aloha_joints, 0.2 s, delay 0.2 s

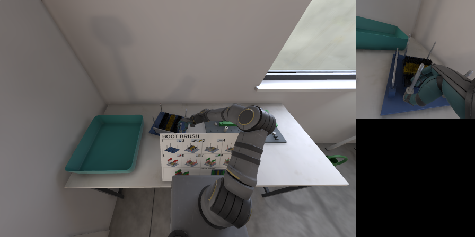R joints 31 52 37 101 32 28 -67, 493 136 70, -29 33 -90, 76 65 -1, 30, tips 12 18 105, 20 60 106, 5 60 105. Torso joints 582. Base. Head 0 50. Camera 17 159 750, 64 0 -77, 0 -100 0
[0.536, 0.902, 0.646, 1.754, 0.559, 0.493, -1.177, 0.37, 0.012, 0.018, 0.105, 0.020, 0.060, 0.106, 0.005, 0.060, 0.105, 0.582, 0.000, 0.000, 0.000, 0.000, 0.871]

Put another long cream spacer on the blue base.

[0.538, 0.635, 0.649, 1.777, 0.595, 0.670, -1.032, 0.37, 0.012, 0.018, 0.105, 0.020, 0.060, 0.106, 0.005, 0.061, 0.105, 0.581, 0.000, 0.000, 0.000, -0.001, 0.871]
